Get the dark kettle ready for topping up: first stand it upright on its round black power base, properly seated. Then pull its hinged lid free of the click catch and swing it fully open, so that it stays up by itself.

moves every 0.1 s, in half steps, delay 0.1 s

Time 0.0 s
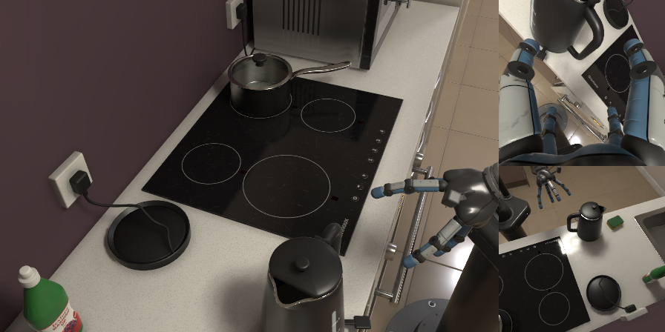C543 R564668394431571512522505597150t500414647i586500647m500586647r414500647e660607460

hold
R496500502500496500500
R490498508500490500500
R482498517499480497500
R474496521498470496500
R469494525498460496500
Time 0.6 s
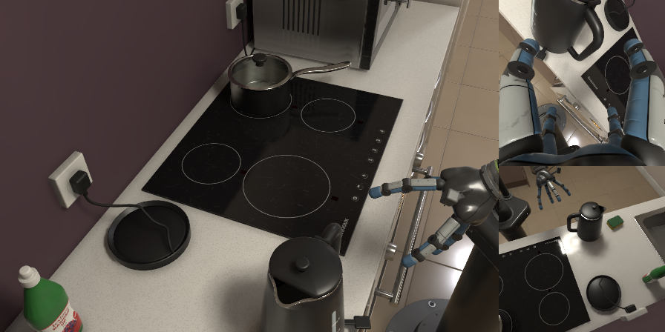C543 R563668395430571509518505598150t500414647i586500647m500586647r414500647e661607461

R469496525499454497500
R469494525498450499500
R472496525497448501500
R472496525496448502500
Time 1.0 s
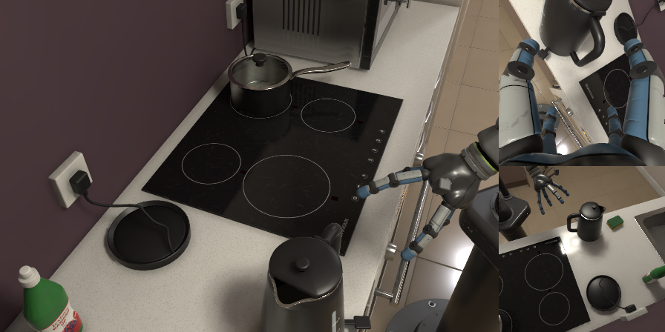C543 R559667398432573493496506600150t500414647i586500647m500586647r414500647e663609469

R473496523497448505500
R473496523496448507500
R473494523496448507500e465530585
R473496523494450508500e447542602
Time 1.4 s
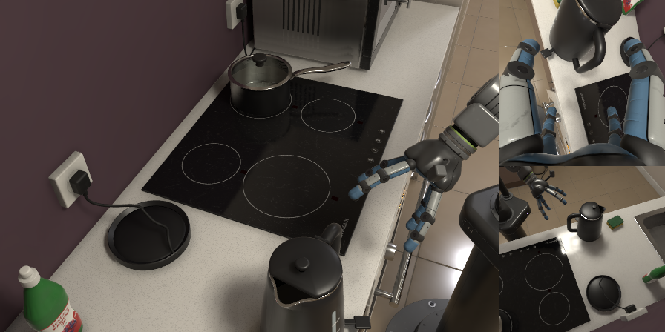C543 R554666401435571473468507595150t500414647i586500647m500586647r414500647e663611478

R471498522495450511500e431556612
R471500522494450513500e419572619
R471500522494450513500e411588621
R470500521493450514500e408602614
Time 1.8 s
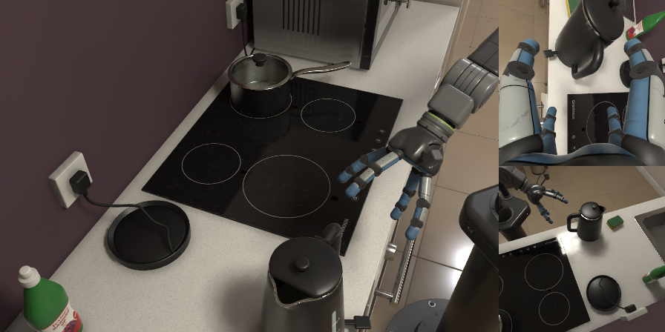C543 R550665404441567455444507583150t500414647i586500647m500586647r414500647e655619494

R468502522492452516500e408610602
R466502523492454516500e415612588
R463500526492456516500
R463500526493464514500
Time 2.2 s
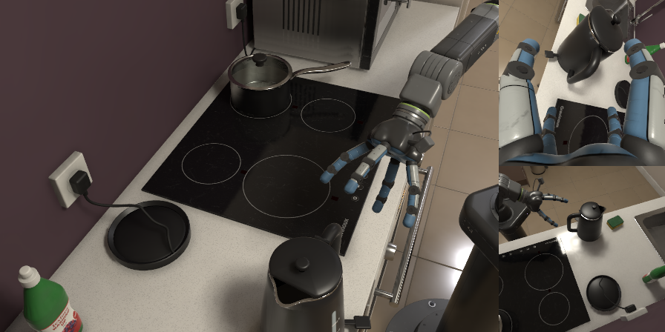C543 R546665407450560438424504565150t500414647i586500647m500586647r414500647e641634511

R463500526495474511500
R472500520
R481498514498494503500
R490498508
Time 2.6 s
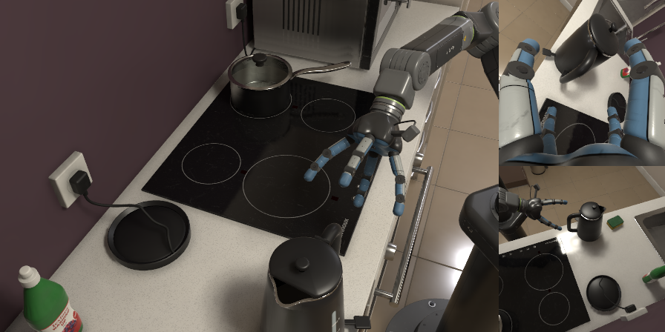C543 R541664411457555428414500552150t500414647i586500647m500586647r414500647e632648518

hold
hold
hold
R499502497
R496508488t500505500i495500500m500495500r505500500
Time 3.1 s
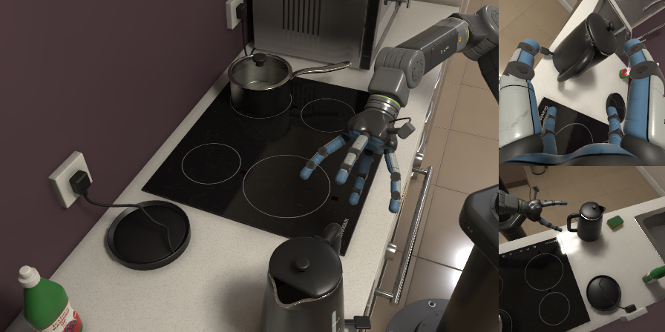C543 R540664412457554428414500551150t500414647i586500647m500586647r414500647e631649519

R490516475
R484526458500502500500
R477532444t500503500i496500500m500496500r504500500
R473540436500504500500t500502501i496500501m500496501r504500501
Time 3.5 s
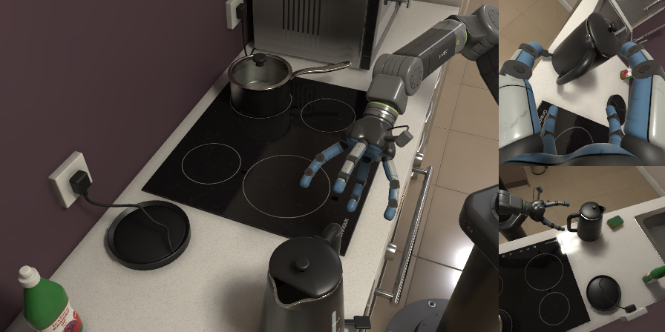C543 R538667408457554428414500551145t500419647i580500647m500581647r420500647e629648518

R471542435t500514503i478500504m500478504r522500504
R473538444t500502500i499500500m500499500r501500500
R478532454t500510502i484500502m500484502r516500502
R481524463t500494498i510500497m500510497r490500497
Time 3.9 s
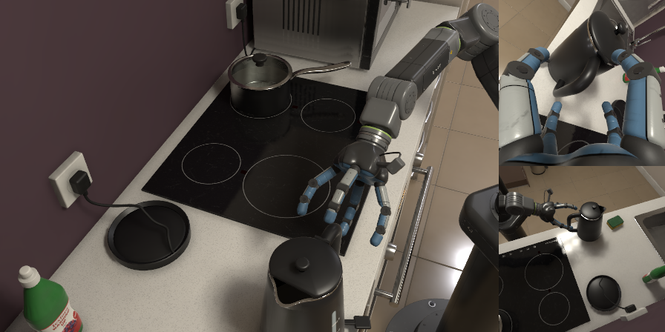C543 R534673398456555428415500552127t500427648i570500649m500570649r430500649e623644512

R484520473e483484475
R491512482e491486482
R494508491r494500498e497490491
Rr497500499e498496496
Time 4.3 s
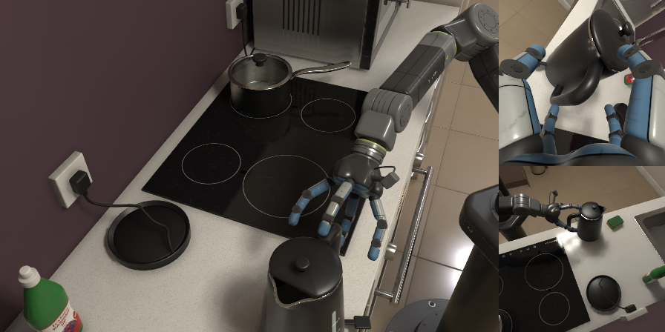C543 R531676394456555429415500552138t500422647i577500647m500577647r423500647e619642508

Rt500508500i498500500m500498500r502500500
Ri495500500m500495500r506500501
Rt500505500
Ri496500500m500495500r506500501
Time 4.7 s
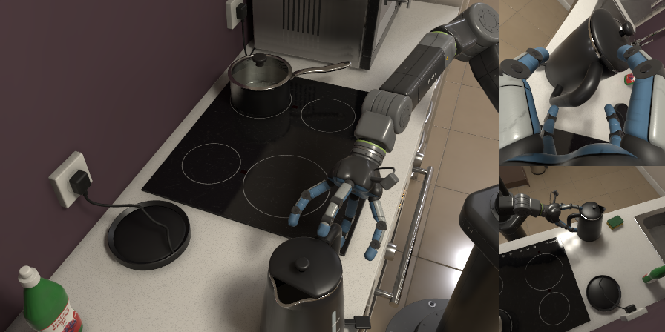C543 R531676394456555429415500553129t500429647i574500647m500574647r422500646e619642507

Ri496500500m500495500r506500501
Ri495500500m500495500
Rt500501500m500495500r506500501
Rt500503500i495500500m500495500
Ri495500500m500495500r506500501
Rt500503500i495500500m500495500r503500501
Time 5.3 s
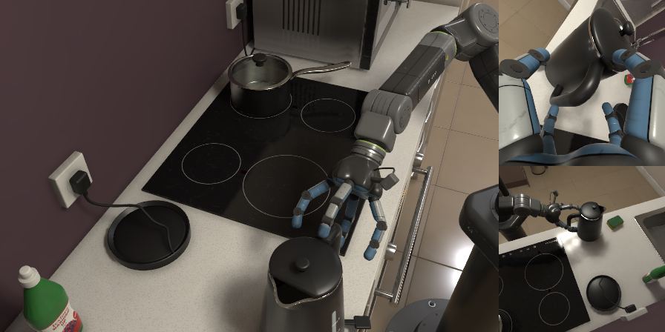C543 R531676394456555429415500553121t500430647i568500647m500567647r423500646e619642507

Rt500502500i495500500m500495500r502500501
Rt500502500i495500500m500495500
Rt500503500i495500500m500495500r502500501
Ri495500500m500495500
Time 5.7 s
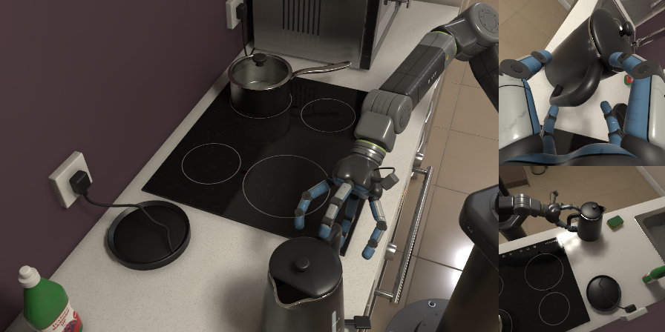C543 R531676394456555429415500553113t500433647i562500647m500561647r422500646e619642507

Rt500503500i495500500m500495500r502500501
Rt500503500i495500500m500495500
Rt500503500i495500500m500495500r501500501
Rt500503500i495500500m500495500r501500500
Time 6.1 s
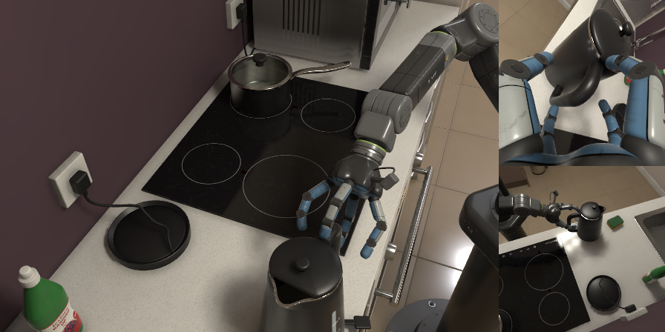C543 R531676394456555429415500553104t500436647i557500647m500556647r422500646e619642507

Rt500503500i495500500m500495500
Rt500503500i495500500m500495500r501500500
Rt500503500i495500500m500495500
Rt500503500i495500500m500495500
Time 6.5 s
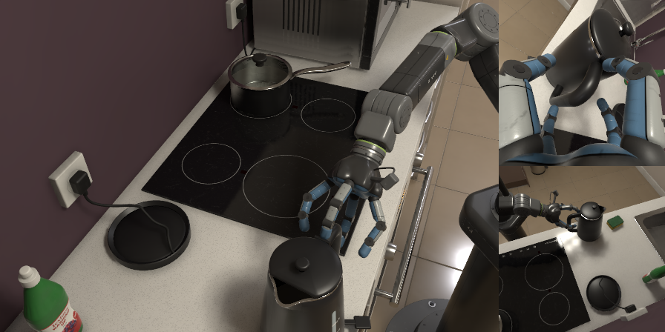C543 R531676394456555429415500553095t500440647i551500647m500550647r422500646e619642507

Rt500503500i495500500m500495500
Ri495500500m500495500
Rt500502500i495500500m500495500
Rt500503500i495500500m500495500
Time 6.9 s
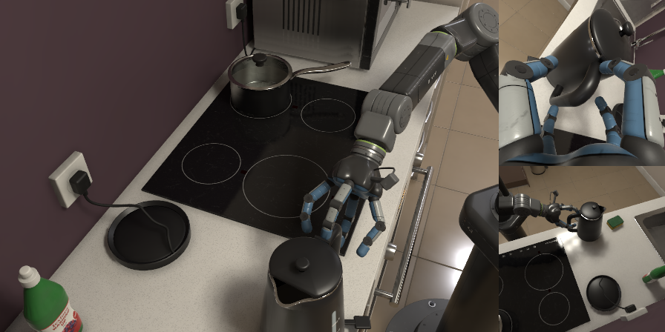C543 R531676394456555429415500553086t500443647i546500647m500545647r422500646e619642507

Rt500504500i495500500m500495500
Rt500504500i499500500m500495500
Rt500505500m500495500
Rt500505500m500495500
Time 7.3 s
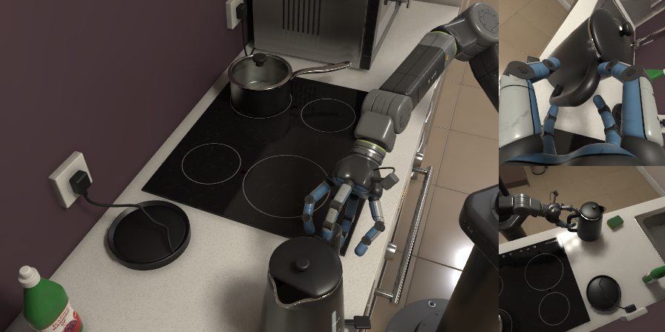C543 R531676394456555429415500553077t500447647i543500647m500539647r422500646e619642507

Rt500505500m500495500
Rt500505500m500495500
Rt500505500m500495500
Rt500505500m500495500
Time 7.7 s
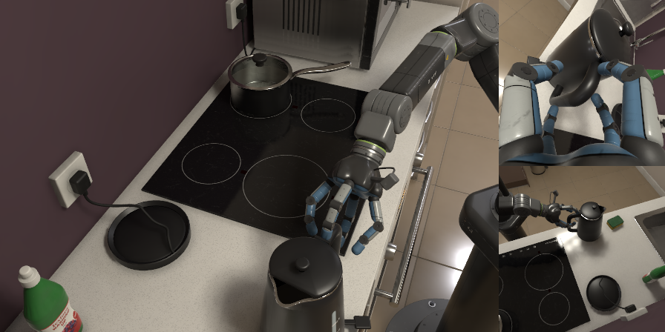C543 R531676394456555429415500553065t500452647i543500647m500534647r422500646e619642507

Rt500506500m500495500
Rt500506500m500495500
Rt500506500m500495500
Rt500506500m500495500
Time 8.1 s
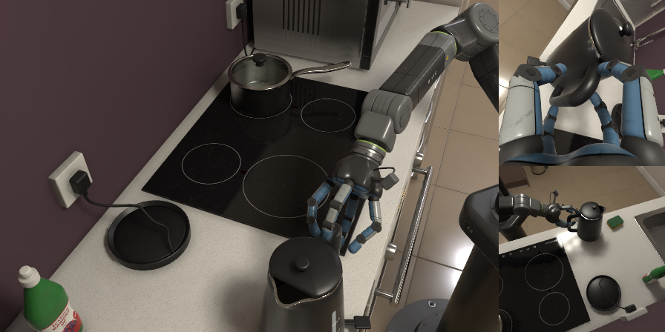C543 R531676394456555429415500553053t500459647i543500647m500528647r422500646e619642507

Rt500506500m500495500
Rt500506500m500495500
Rt500506500m500495500
Rt500506500m500495500
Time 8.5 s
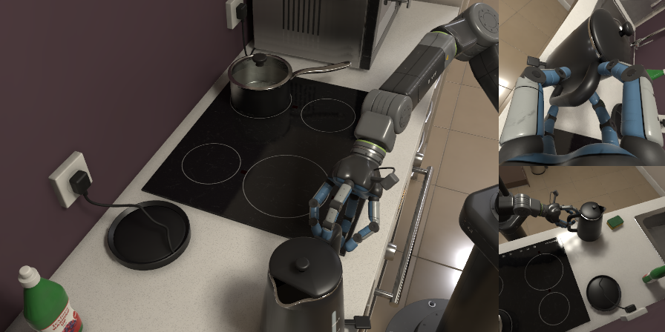C543 R531676394456555429415500553040t500466647i543500647m500523647r422500646e619642507

Rt500506500m500495500
Rt500506500m500494500
Rt500506500m500494500
Rt500506500m500494500
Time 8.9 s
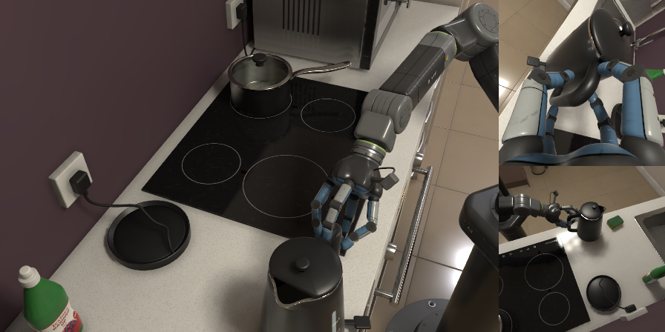C543 R531676394456555429415500553027t500474647i543500647m500517647r422500646e619642507

Rt500506500m500494500
Rt500506500m500494500
Rt500506500m500494500
Rt500506500m500493500
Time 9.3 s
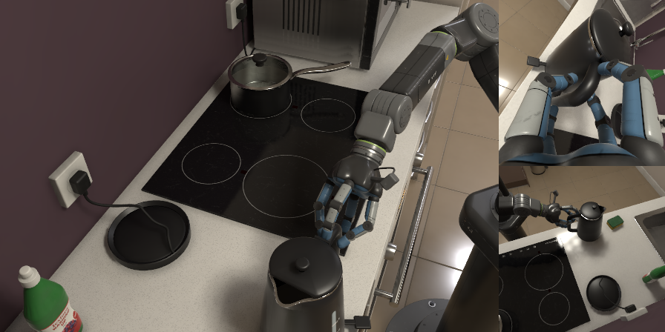C543 R531676394456555429415500553014t500481647i543500647m500511647r422500646e619642507

Rt500506500m500498499
Rt500506500
Rt500506500
Rt500506500
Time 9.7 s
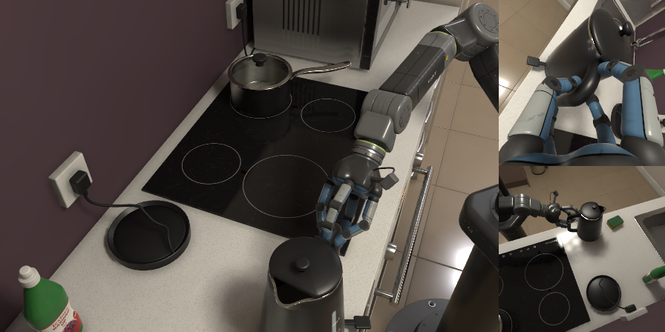C543 R531676394456555429415500553005t500488647i543500647m500509648r422500646e619642507

Rt500507495i488500497m500487493r514500502
Rt500519487i469500489m500469479r537500502
Rt500528476i454500477m500457461r558500495
R500498500t500530475i451500474m500457458r563500492
